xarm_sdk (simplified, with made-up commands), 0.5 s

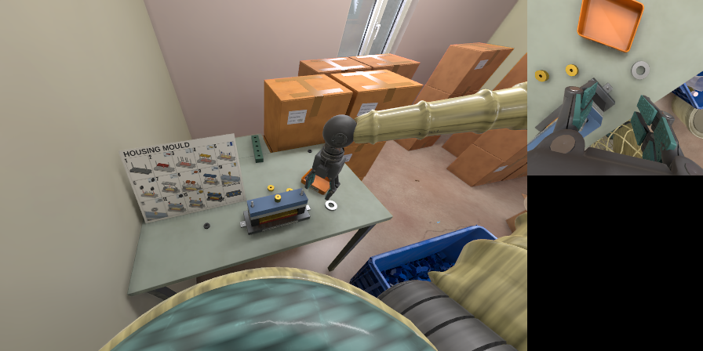R 484 -311 134, -1 0 -100, -80 -60 0, 68. Base. Head -13 46. Camera 129 -19 624, 68 -16 -72, -23 -97 0
arm.set_servo_cartesian([483.6, -310.8, 134.5, 179.8, 0.5, -52.8])
arm.set_gripper_position(516)
base.move(0.0, 0.0, 0.0)
head.move(-13.1, 46.0)

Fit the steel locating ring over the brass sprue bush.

arm.set_servo_cartesian([476.8, -371.1, 82.0, 180.0, 0.3, -34.0])
